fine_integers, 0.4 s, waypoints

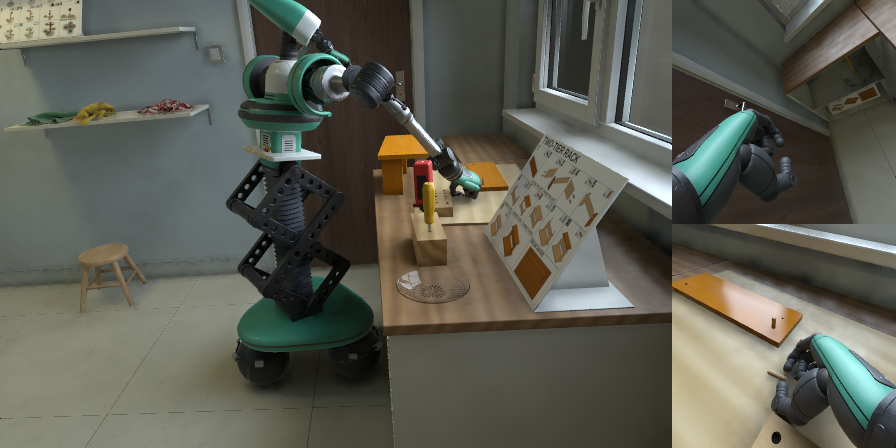R 407 -479 749, 21 44 -87, 90 -43 1, 7, tips 17 31 106, 18 63 108, 6 43 74, -10 40 66, -21 39 60. L 467 342 1093, 3 18 -98, -97 25 2, 7, tips 17 -31 106, 18 -63 108, 7 -43 74, -10 -40 66, -21 -39 59. Base. Camera -723 -1641 1291, 45 82 -36, 86 -51 -9
40656,-47862,74883,-23731,-15026,-6204,681,1743,3116,10627,1770,6276,10797,582,4318,7427,-957,4029,6572,-2149,3919,5972,46690,34206,109314,-18326,23796,1871,696,1743,-3119,10597,1770,-6298,10785,669,-4331,7426,-994,-4042,6623,-2112,-3911,5940,0,0,0

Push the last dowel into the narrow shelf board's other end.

40705,-47886,74586,-23717,-15092,-6194,652,1760,3101,10694,1798,6201,10803,571,4320,7439,-955,4022,6565,-2126,3921,5994,46717,34216,109284,-18328,23801,1868,704,1745,-3114,10598,1741,-6340,10787,667,-4338,7443,-998,-4047,6640,-2085,-3908,5934,10,11,3
